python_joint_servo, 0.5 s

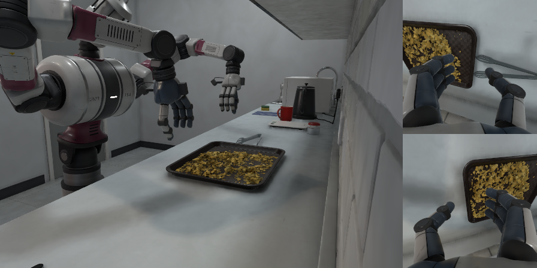R joints 139 37 65 109 121 65 152, 519 -95 164, 8 26 -96, -2 97 26, 60, tips 0 -40 145, 23 38 146, 0 38 146, -23 38 146. L joints 169 55 20 101 -46 -70 -74, 521 371 165, 8 -26 -96, 2 97 -26, 59, tips 0 39 145, 23 -38 147, 0 -38 147, -23 -38 146. Torso joints 164. Camera 930 -812 333, -41 89 -22, 91 42 2
right.servo_j([2.423, 0.640, 1.132, 1.901, 2.119, 1.141, 2.647])
right.gripper.move(0.060)
right.move_thumb(0.000, -0.040, 0.145)
right.move_index(0.023, 0.038, 0.146)
right.move_middle(0.000, 0.038, 0.146)
right.move_ring(-0.023, 0.038, 0.146)
left.servo_j([2.949, 0.968, 0.350, 1.763, -0.806, -1.225, -1.283])
left.gripper.move(0.059)
left.move_thumb(0.000, 0.039, 0.145)
left.move_index(0.023, -0.038, 0.147)
left.move_middle(0.000, -0.038, 0.147)
left.move_ring(-0.023, -0.038, 0.146)
torso.move(0.164)

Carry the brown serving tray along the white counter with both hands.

finish()
